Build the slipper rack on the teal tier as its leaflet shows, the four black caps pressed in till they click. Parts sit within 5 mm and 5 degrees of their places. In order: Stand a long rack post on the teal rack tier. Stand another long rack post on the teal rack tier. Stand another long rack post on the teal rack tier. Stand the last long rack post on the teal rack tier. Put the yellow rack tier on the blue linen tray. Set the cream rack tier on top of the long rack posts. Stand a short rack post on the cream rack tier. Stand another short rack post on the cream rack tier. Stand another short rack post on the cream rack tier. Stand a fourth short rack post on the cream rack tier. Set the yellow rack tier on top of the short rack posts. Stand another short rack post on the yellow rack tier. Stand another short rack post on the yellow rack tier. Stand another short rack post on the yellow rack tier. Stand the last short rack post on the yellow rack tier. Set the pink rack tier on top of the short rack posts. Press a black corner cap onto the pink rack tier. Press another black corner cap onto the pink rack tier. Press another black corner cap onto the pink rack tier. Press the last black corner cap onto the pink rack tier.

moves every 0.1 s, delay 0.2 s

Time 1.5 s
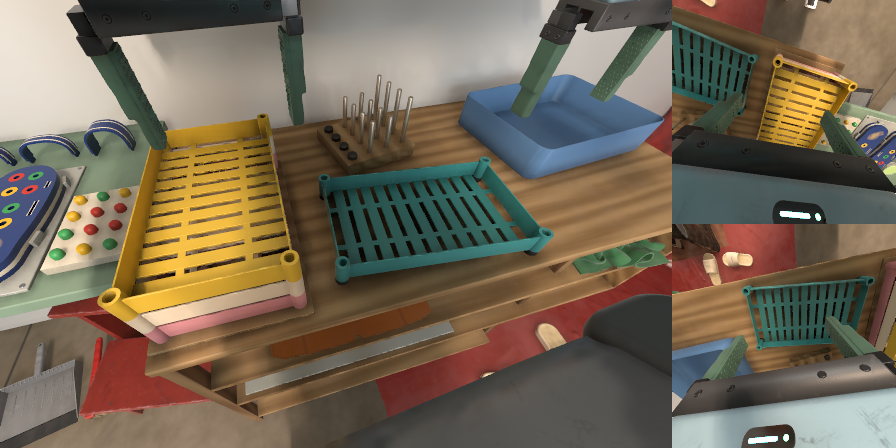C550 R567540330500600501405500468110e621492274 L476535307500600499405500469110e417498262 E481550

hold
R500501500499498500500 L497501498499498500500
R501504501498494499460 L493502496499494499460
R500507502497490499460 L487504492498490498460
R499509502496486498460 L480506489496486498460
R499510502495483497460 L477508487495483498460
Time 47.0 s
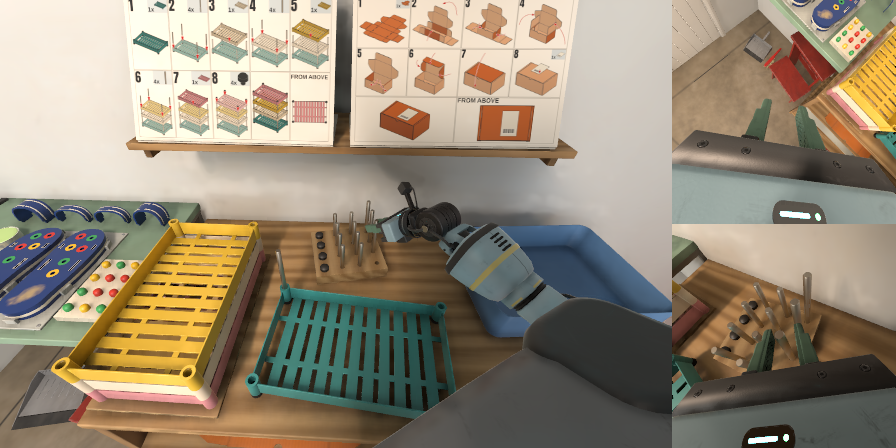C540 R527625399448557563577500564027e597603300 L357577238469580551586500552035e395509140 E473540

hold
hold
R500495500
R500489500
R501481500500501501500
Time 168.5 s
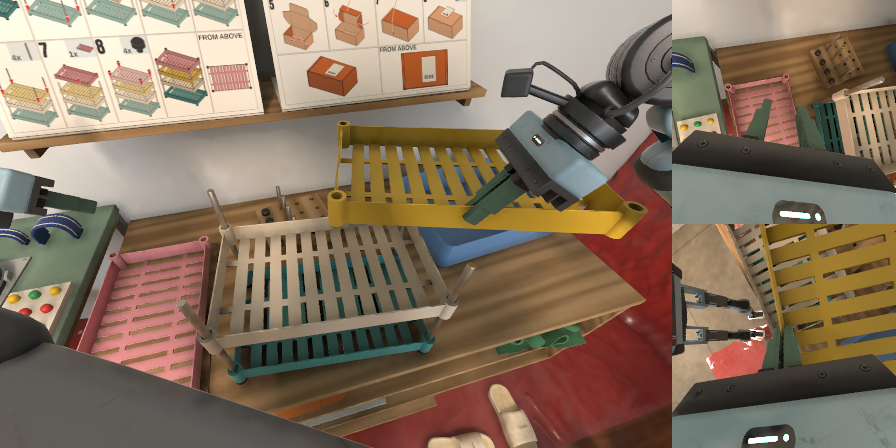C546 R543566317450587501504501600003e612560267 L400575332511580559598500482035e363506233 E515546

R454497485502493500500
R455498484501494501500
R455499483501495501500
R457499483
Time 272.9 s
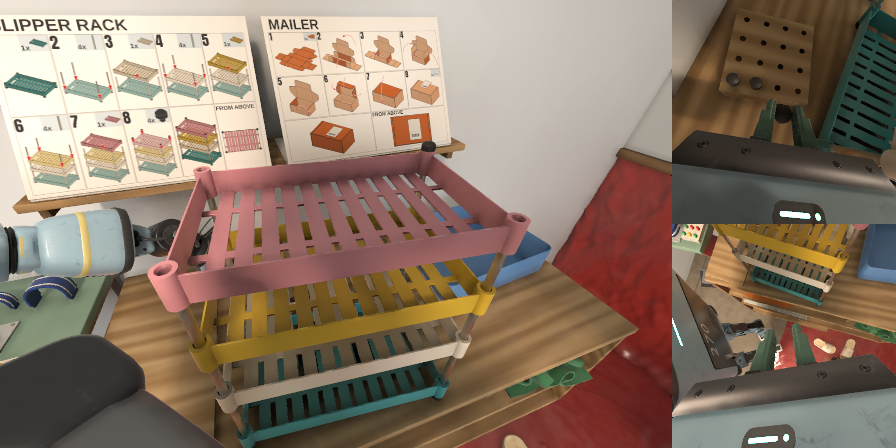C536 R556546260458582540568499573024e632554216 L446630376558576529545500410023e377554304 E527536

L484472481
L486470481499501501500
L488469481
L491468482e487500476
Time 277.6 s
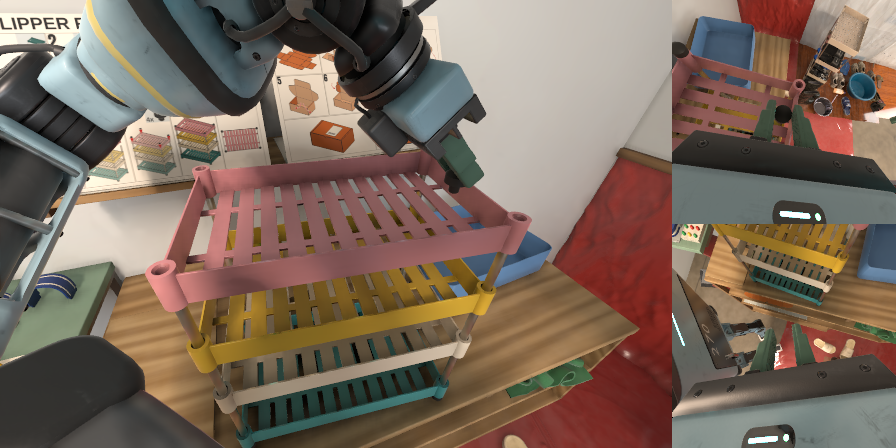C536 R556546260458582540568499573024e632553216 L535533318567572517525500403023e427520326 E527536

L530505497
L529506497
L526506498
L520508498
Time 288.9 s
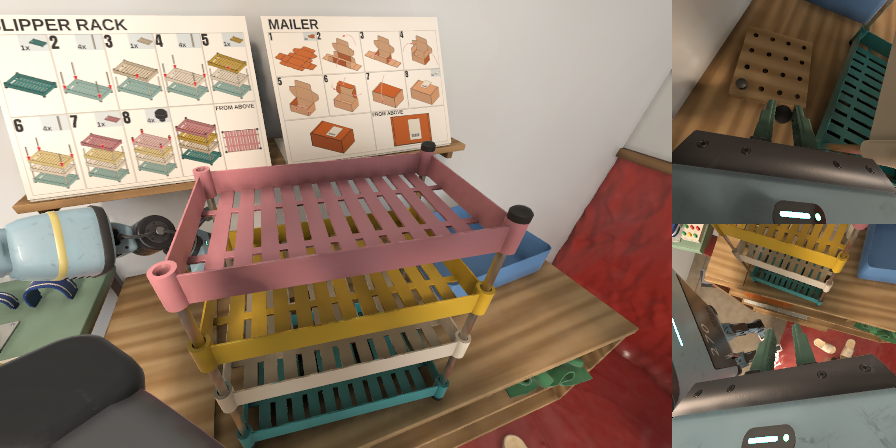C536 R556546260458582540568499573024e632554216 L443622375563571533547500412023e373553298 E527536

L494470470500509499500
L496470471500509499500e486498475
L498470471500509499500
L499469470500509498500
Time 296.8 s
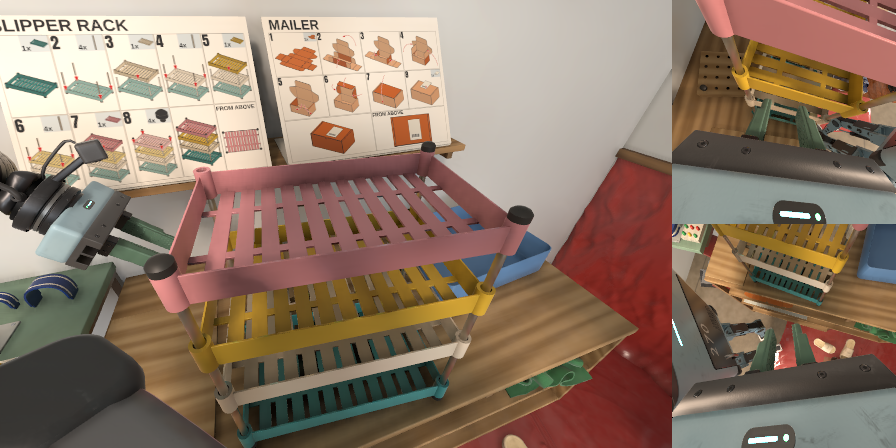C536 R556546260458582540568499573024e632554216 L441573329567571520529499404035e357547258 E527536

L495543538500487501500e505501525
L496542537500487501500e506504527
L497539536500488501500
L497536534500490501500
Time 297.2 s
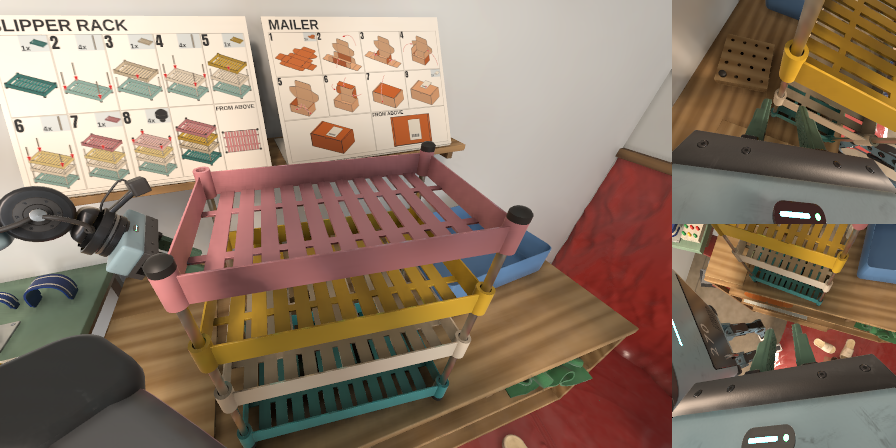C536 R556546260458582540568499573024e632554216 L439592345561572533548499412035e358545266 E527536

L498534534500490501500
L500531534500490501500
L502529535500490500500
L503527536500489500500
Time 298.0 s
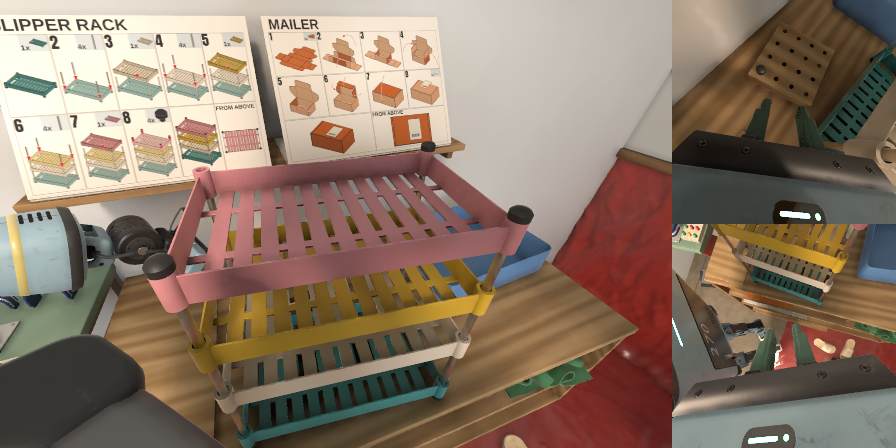C536 R556546260458582540568499573024e632554216 L438620375546574549573500431035e369551292 E527536

L514522543501489499500
L515523541501490499500e533515532
L512520531501493500500e528512525
L508516520501496500500e519509515
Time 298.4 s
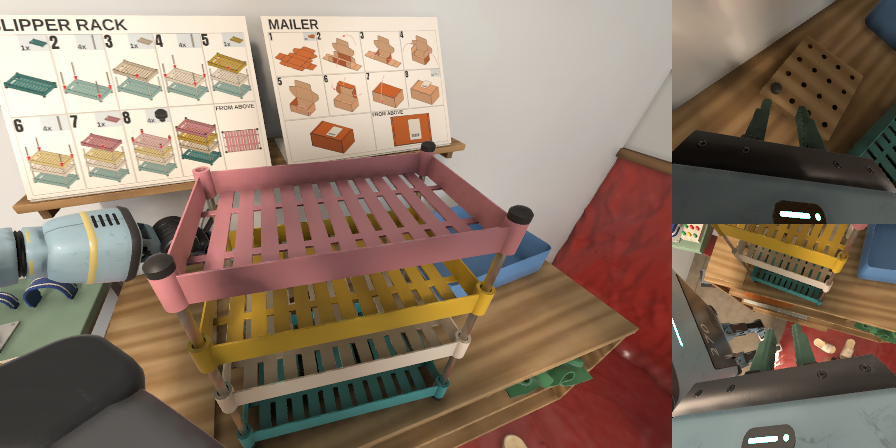C536 R556546260458582540568499573024e632554216 L442630393538573556583500444035e380558306 E527536

L504510509
hold
hold
hold
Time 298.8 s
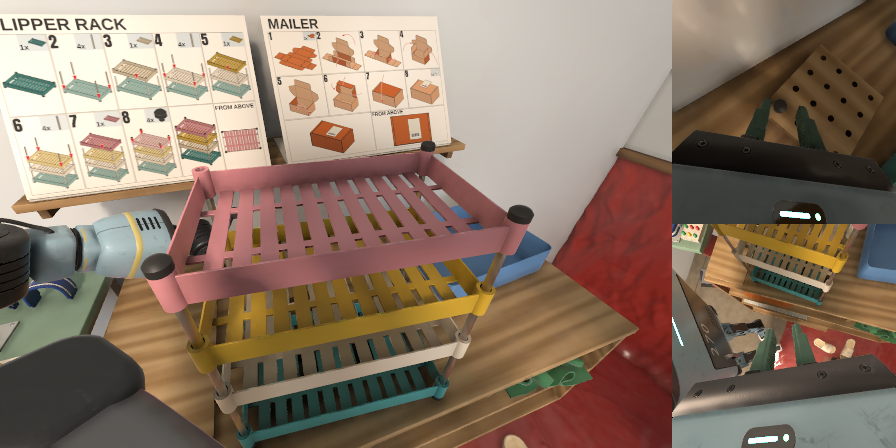C536 R556546260458582540568499573024e632553216 L446637402534573560587500450035e388562313 E527536

L500500500500499500500
hold
hold
L502506503
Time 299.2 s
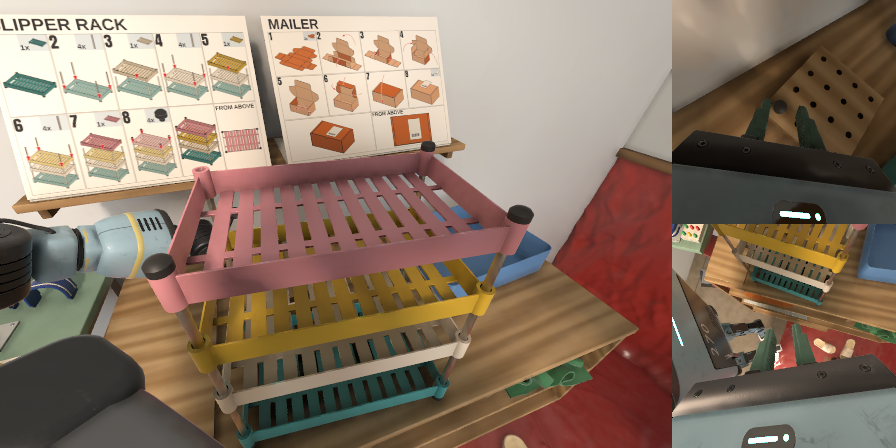C536 R556546260458582540568499573024e632553216 L446637402534573560587500451035e389562313 E527536

L503513506
L504519509501500499500
L504520510
L505518509
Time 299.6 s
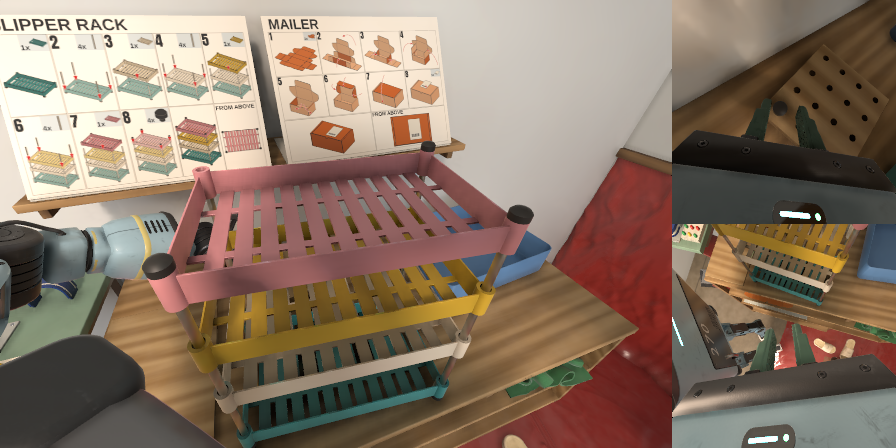C536 R556546260458582540568499573024e632554216 L447641404534572560587500451035e390563315 E527536

L504514507
L501508504
L500503501
hold
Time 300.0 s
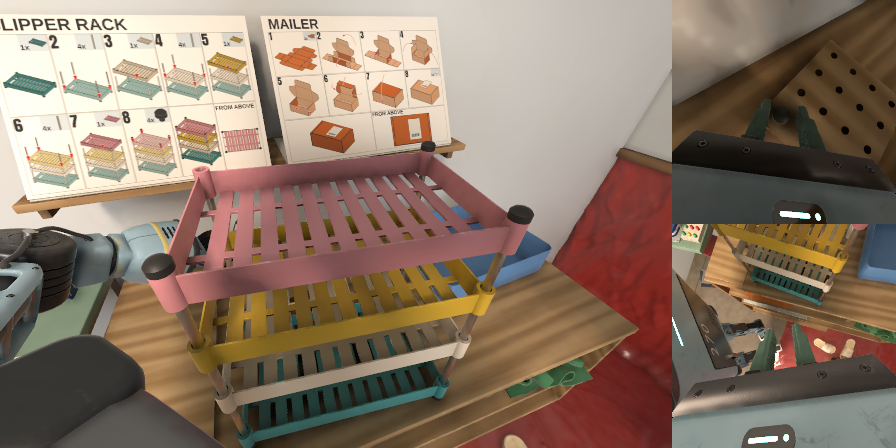C536 R556546260458582540568499573024e632553216 L448648408534572561587500451035e396568317 E527536

L500500500500500500465
hold
hold
hold
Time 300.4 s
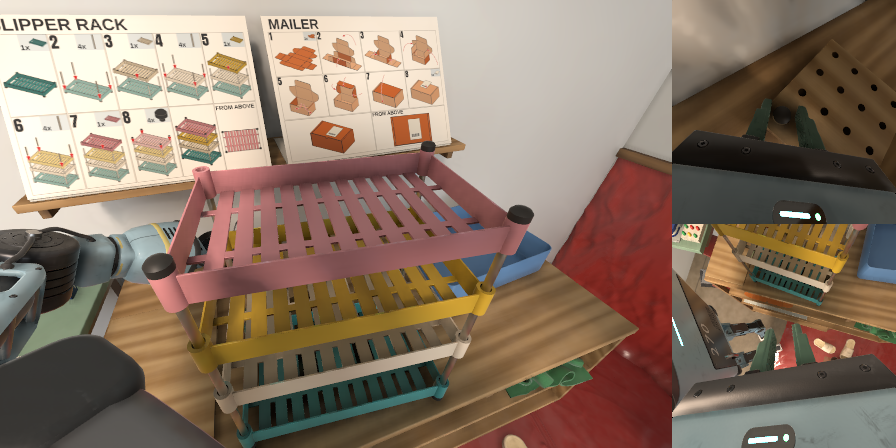C536 R556546260458582540568499573024e632553216 L448648408534572561587500451027e397568318 E527536

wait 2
L500492500
L498484498
L494479491
L490478483
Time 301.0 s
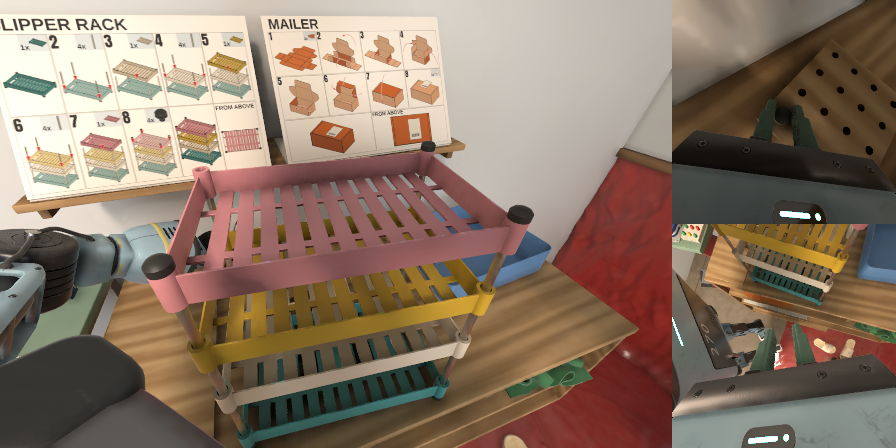C536 R556546260458582540568499573024e632554216 L448647408534572561587500451023e397568317 E527536

L485476472
L481475462
L479475458
L481475459500501500500
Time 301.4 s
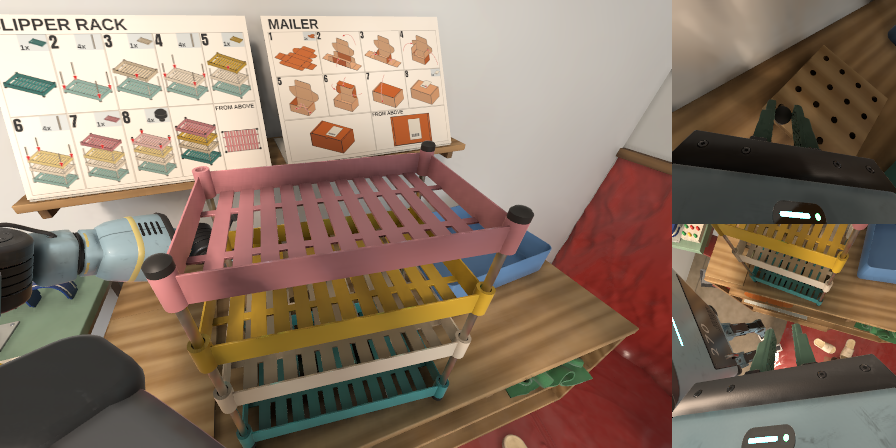C536 R556546260458582540568499573024e632554216 L444637401534572561587500451023e386562311 E527536

L484476463
L486475466
L489473469
L492471471
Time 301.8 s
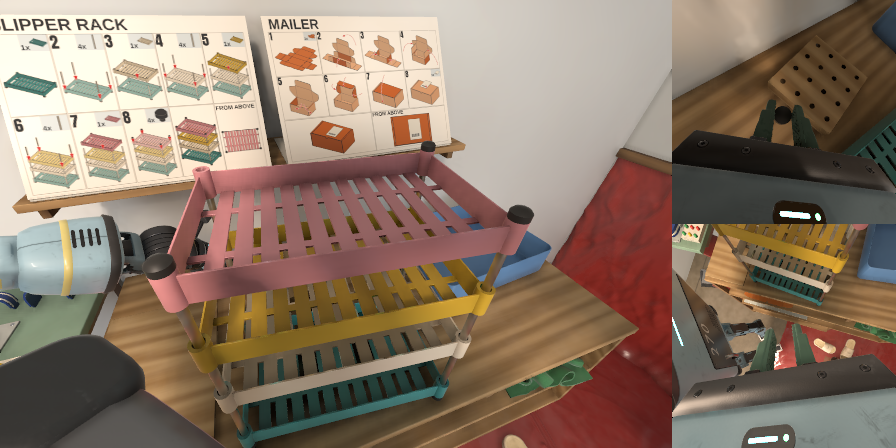C536 R556546260458582540568499573024e632554216 L436626384534571561587501451023e372554297 E527536

L494469473e485489472
L496466476
L499460478
L500457479
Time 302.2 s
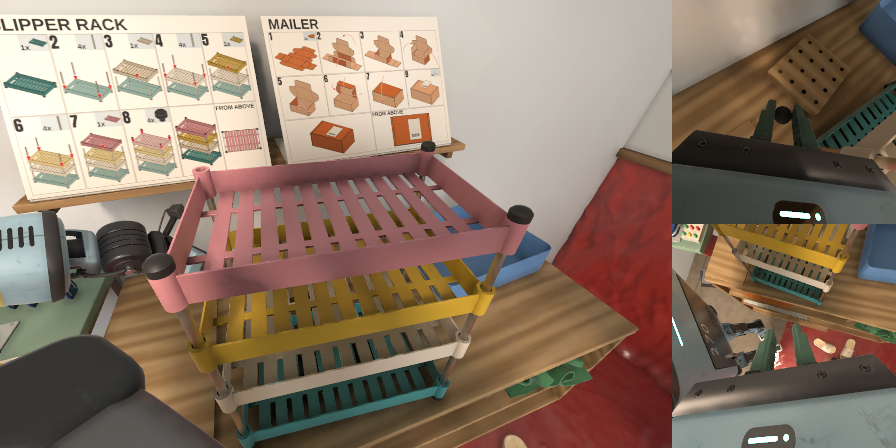C536 R556546260458582540568499573024e632554216 L432614371534572561587500451023e364548284 E527536

L501452481
L502449483
L502447485
L502447487e498500491
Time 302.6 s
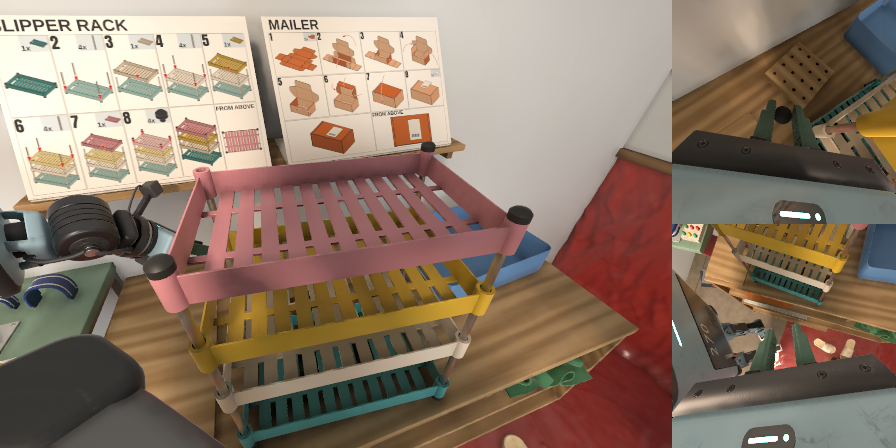C536 R556546260458582540568499573024e632554216 L431595362534572561587500451023e360544273 E527536

L502446488e499503496
L503446490e501503504
L505448491
L507452493
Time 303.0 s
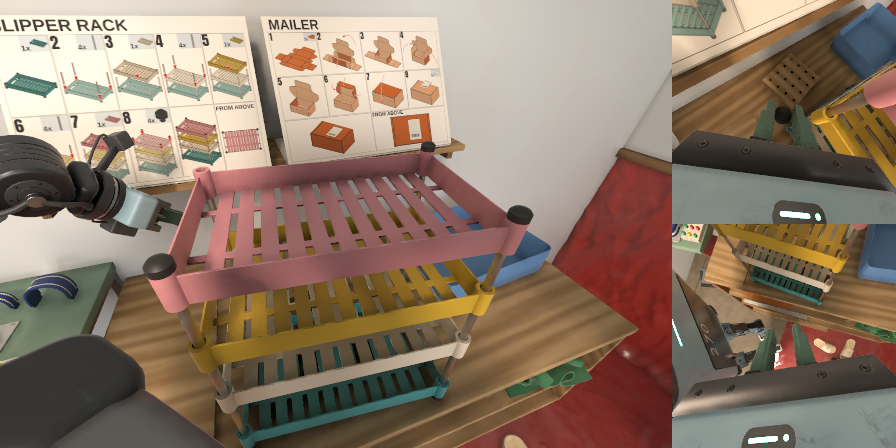C536 R556546260458582540568499573024e632554216 L432572355535572561587500450023e359543268 E527536

L508463496
L507475498
L504487499
hold
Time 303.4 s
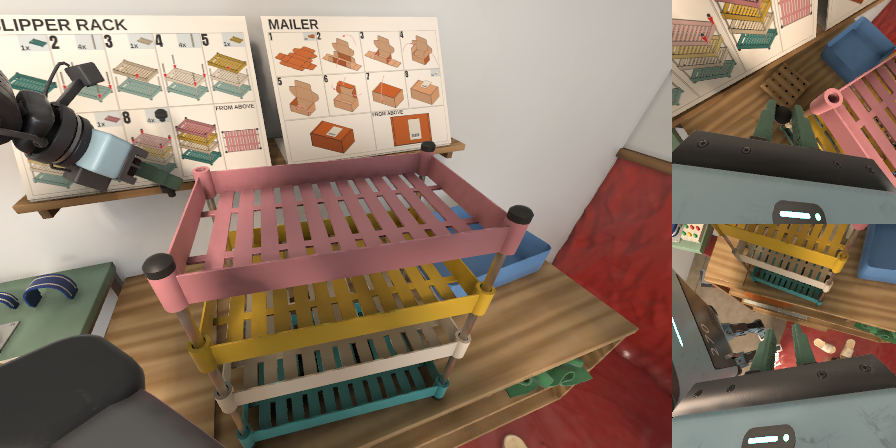C536 R556546260458582540568499573024e632554216 L435552352535572560587500450023e361543275 E527536

hold
hold
hold
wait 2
L504492499
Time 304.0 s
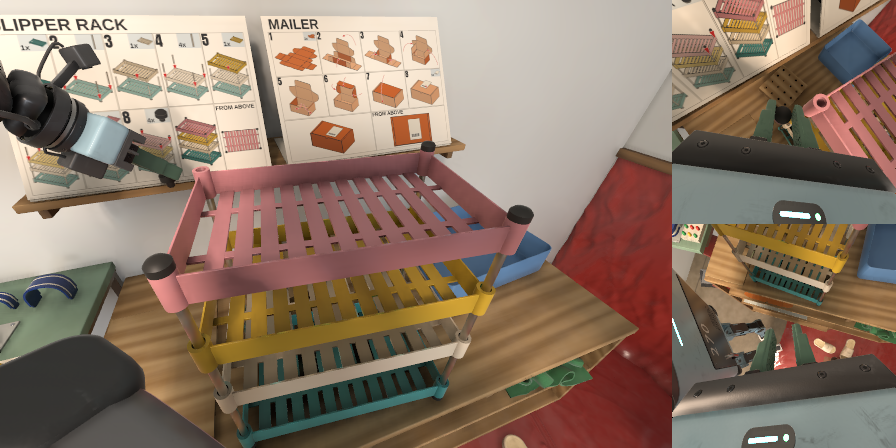C536 R556546260458582540568499573024e632554216 L436549351535572560587500450023e362543277 E527536

L509485499500499500500
L515481499
L520480499
L522483500
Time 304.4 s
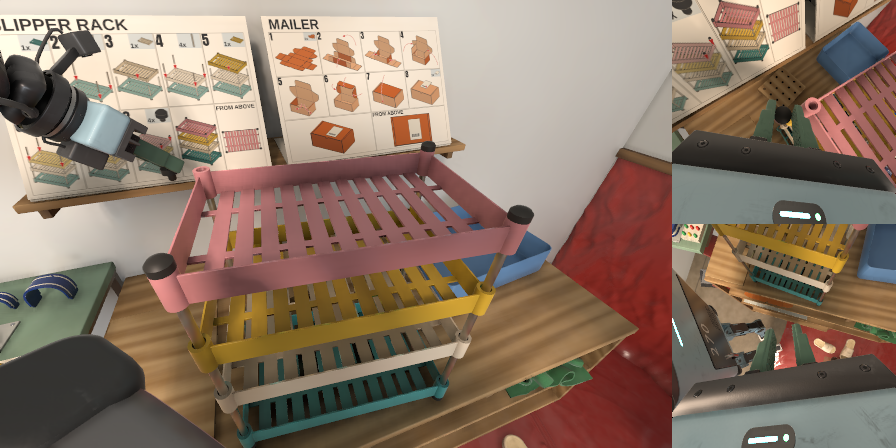C536 R556546260458582540568499573024e632554216 L438545351534572561587500451023e363543280 E527536

L522489501
L518496501
L512503501
L506506500
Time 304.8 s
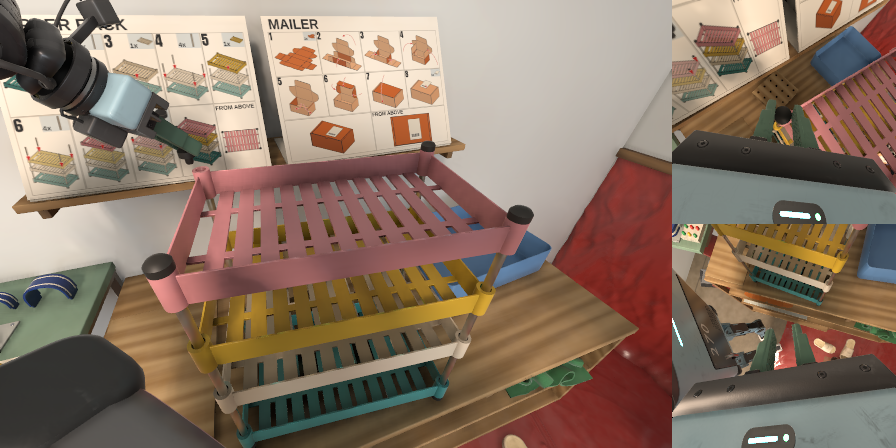C536 R556546260458582540568499573024e632554216 L447538351534572561587500451023e370544294 E527536

L502507500
L500507500
L500506500
L500505500
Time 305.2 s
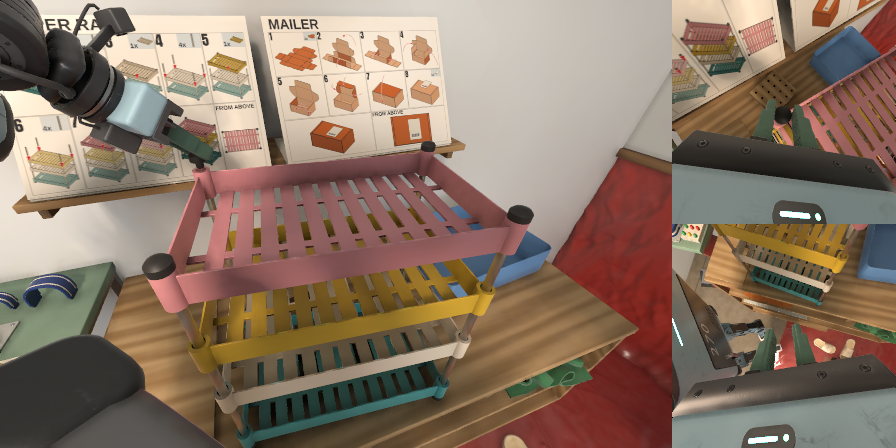C536 R556546260458582540568499573024e632554216 L450541351534572561587500451023e371544296 E527536

L500505500
hold
hold
hold
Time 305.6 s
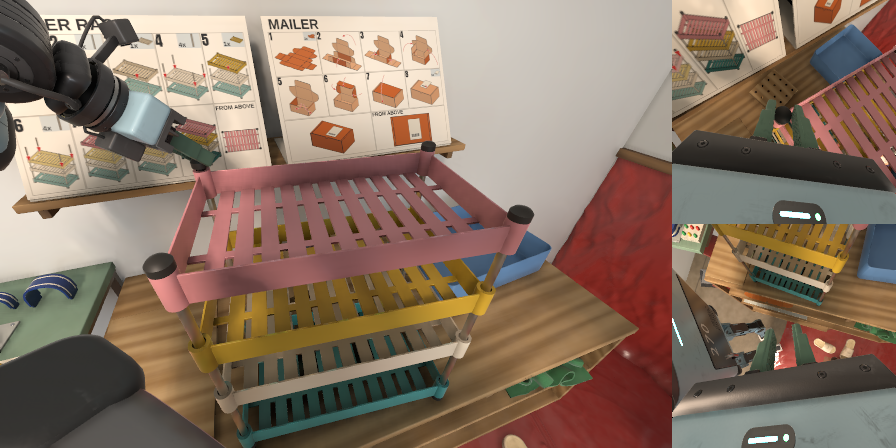C536 R556546260458582540568499573024e632554216 L450543351534572561587500451023e370544294 E527536

L500501500
L500504500
L500507500
L500508500
L500510500
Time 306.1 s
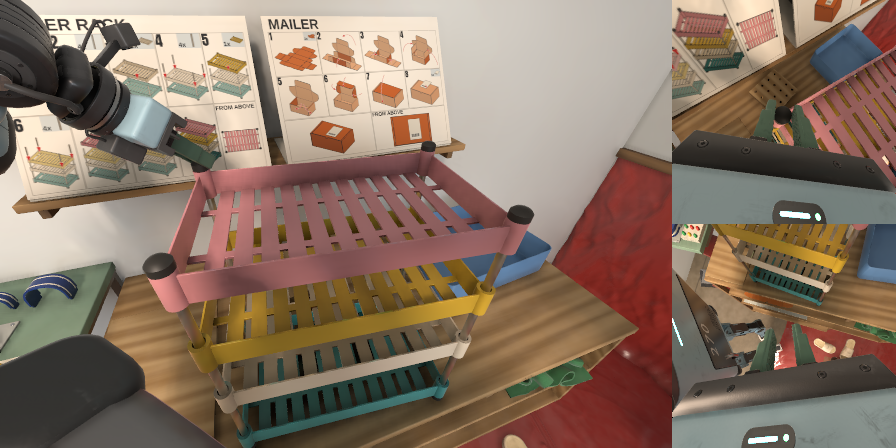C536 R556546260458582540568499573024e632554216 L450544351534571561587500451023e370544294 E527536

L500512501
L500515501
L500516501
L500517501
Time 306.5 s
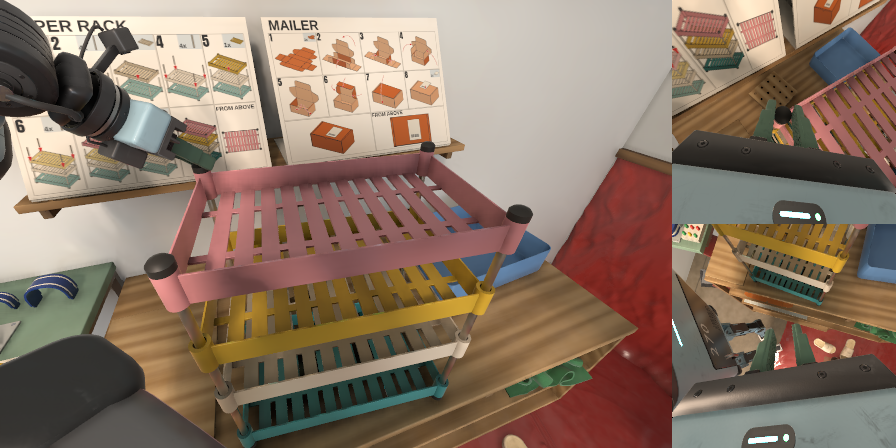C536 R556546260458582540568499573024e631554216 L450545352535570563587500451023e369544292 E527536

L500517502
L500516502
L500517502
hold
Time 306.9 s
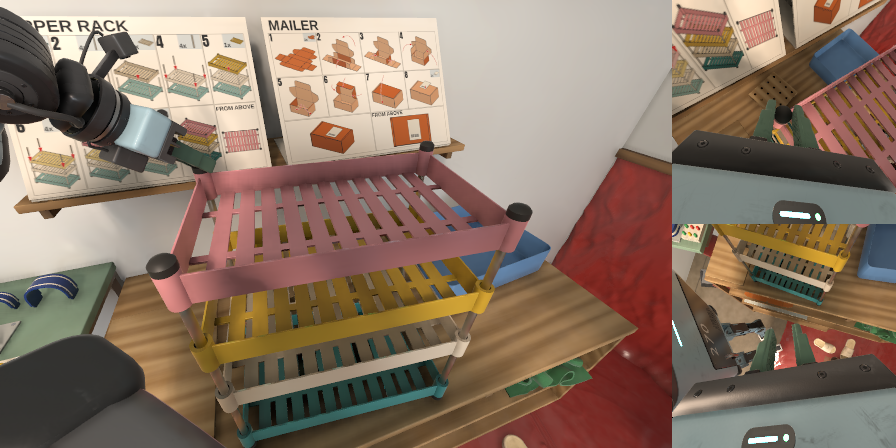C536 R556547260458582540568499573024e631554216 L450545351535569563587501451023e368544291 E527536

hold
L500510503497500501511
L500502502498500500500
L499489500
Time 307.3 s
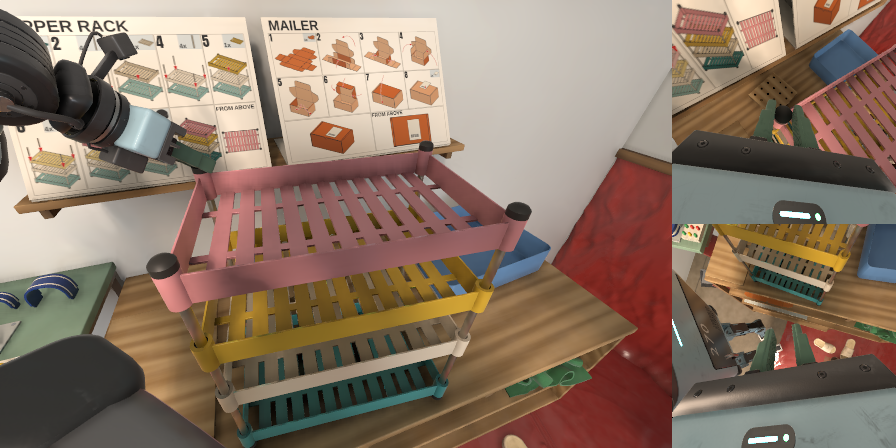C536 R556546260458582540568499573024e631554216 L449545351535569564587501451023e367544291 E527536

L496479493
L491481489
L485488489499499500500
L473500489499498500500
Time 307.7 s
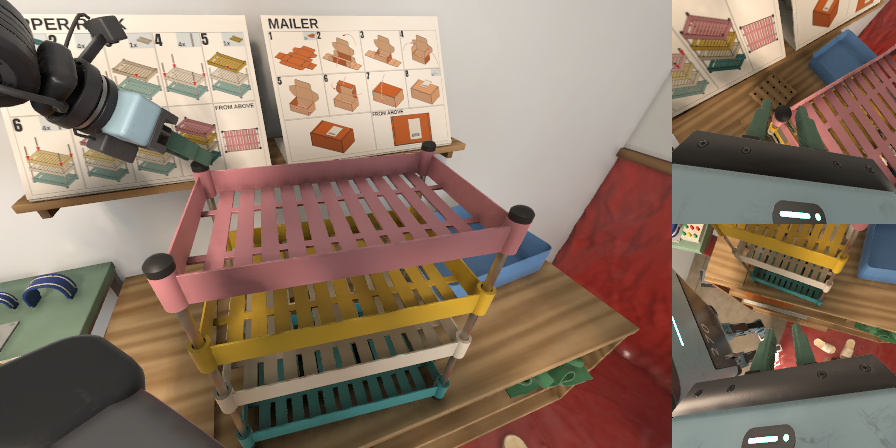C536 R556546260458582540568499573024e632553216 L448541349535570562587500451034e368544291 E527536

L463510488498498501500
L456516486498499502500
L453519485497500502500e483502440
L453520486497498502500
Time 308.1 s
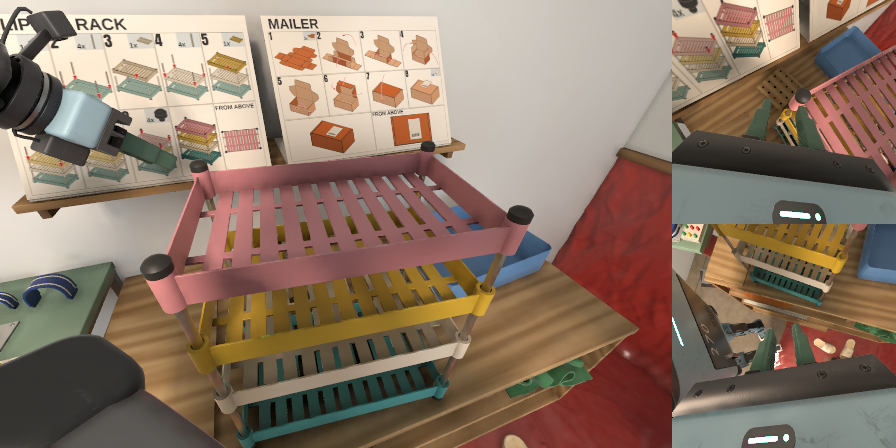C536 R556546260458582540568499573024e632553216 L436542344533571562588499453034e362542279 E527536

L457518488498496501500
L467515490498497501500
L478509493499498501500
L489505497
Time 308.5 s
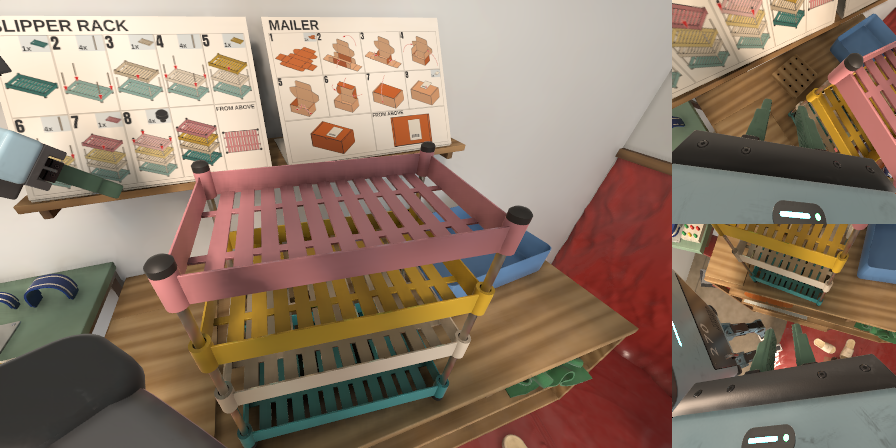C536 R556547260458582540568499573024e632554216 L417550339530574561590499456034e357544255 E527536

hold
hold
hold
hold
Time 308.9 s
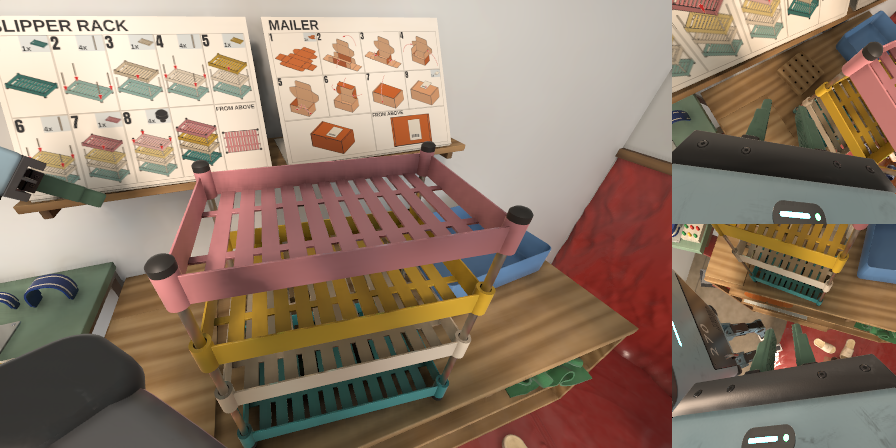C536 R556547260458582540568499573024e632554216 L413552337529574560590500457034e357545248 E527536

hold
hold
hold
hold
